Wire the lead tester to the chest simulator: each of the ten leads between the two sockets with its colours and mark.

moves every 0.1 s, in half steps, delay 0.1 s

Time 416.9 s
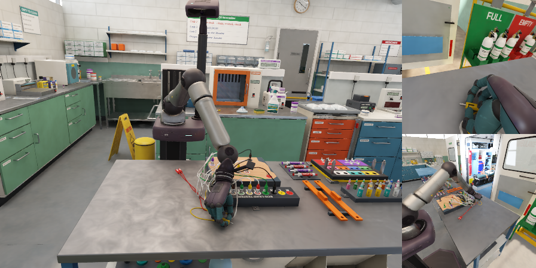C517 R527622416528592473436497423000t516535606i520556608m506545564r490542557l478542551e493517509

Rt501493503i498508500m500500506r500500504
Rt501494502m500499505r500500502l500499504
Rt501494502i499501500m500499505r500500502l500500502
Rt501495501r500500502
Rt500496501r500500502
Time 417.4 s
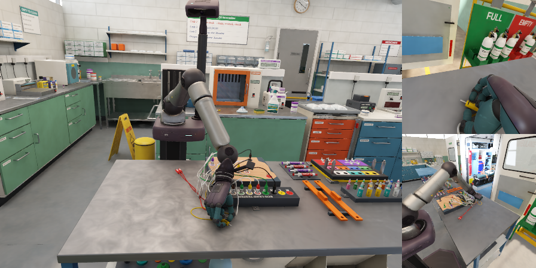C517 R527622415528592473436497423009t518530606i517565608m507543574r490540563l478539559e493517509

Rr500500502
hold
Rm499501501
R494504508
R482504516t499499501
R478504520
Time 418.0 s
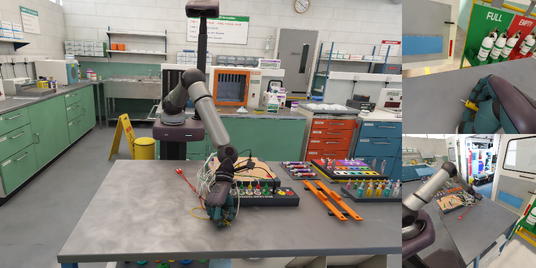C517 R527622416528592473436497423011t518528606i517565608m506544574r490540566l478539560e493517509

hold
Rm500500499
Rt497500501
hold
Ri500498500
R494504502t498505500i501495500
R490504502i501495500
